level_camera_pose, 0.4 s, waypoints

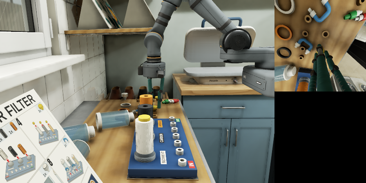R 69 315 994, -1 100 0, 56 0 83, 30. Base. Camera 1207, -1 24 97, 100 3 0
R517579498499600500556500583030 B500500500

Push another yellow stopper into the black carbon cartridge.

R514559479487599495581514556017
